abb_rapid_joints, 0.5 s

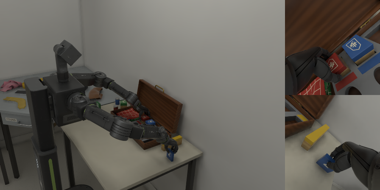R joints 94 80 -122 96 59 -27 40, 515 -453 56, 5 0 -100, 100 -4 5, 9, tips 14 30 103, 18 52 105, 3 52 104, -11 51 103, -23 50 92. L joints 81 8 -103 75 46 -63 82, 600 -41 56, 0 0 -100, -100 3 0, 52, tips 14 -7 104, 18 -72 105, 4 -72 105, -11 -71 102, -24 -68 92. Torso joints 715. Base. Camera -367 -1466 1048, 50 75 -42, 84 -55 2
T_ROB_R: MoveAbsJ [94.4,79.6,-122.0,96.2,59.5,-26.8,40.2], vmax, fine, tool0;
T_ROB_R: g_MoveTo 9.4;
T_ROB_R: Set_thumb [14.1,29.8,103.3];
T_ROB_R: Set_index [17.8,51.6,105.0];
T_ROB_R: Set_middle [3.2,52.0,104.1];
T_ROB_R: Set_ring [-10.9,50.6,102.5];
T_ROB_R: Set_little [-22.9,49.6,92.1];
T_ROB_L: MoveAbsJ [80.8,8.0,-103.4,75.1,45.8,-63.1,82.0], vmax, fine, tool0;
T_ROB_L: g_MoveTo 52.3;
T_ROB_L: Set_thumb [13.9,-7.1,104.4];
T_ROB_L: Set_index [17.9,-72.2,105.1];
T_ROB_L: Set_middle [3.9,-71.7,105.0];
T_ROB_L: Set_ring [-10.5,-71.0,101.9];
T_ROB_L: Set_little [-23.6,-68.2,91.9];
Set_torso [714.6];
Set_base [0.0,0.0,0.0];

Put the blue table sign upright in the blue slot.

T_ROB_R: MoveAbsJ [95.8,80.5,-121.2,97.2,61.3,-28.7,38.1], vmax, fine, tool0;
T_ROB_R: g_MoveTo 0.0;
T_ROB_R: Set_thumb [13.8,42.2,98.8];
T_ROB_R: Set_index [17.3,42.1,101.8];
T_ROB_R: Set_middle [3.3,50.1,103.3];
T_ROB_R: Set_ring [-10.4,48.3,102.1];
T_ROB_R: Set_little [-22.9,49.5,92.1];
T_ROB_L: MoveAbsJ [80.8,8.1,-103.5,75.5,45.7,-63.3,82.3], vmax, fine, tool0;
T_ROB_L: g_MoveTo 63.2;
T_ROB_L: Set_thumb [13.3,-1.6,104.3];
T_ROB_L: Set_index [17.9,-78.8,105.1];
T_ROB_L: Set_middle [3.9,-77.8,105.0];
T_ROB_L: Set_ring [-10.6,-76.8,101.9];
T_ROB_L: Set_little [-23.1,-75.1,91.9];
Set_base [0.2,-0.1,0.0];
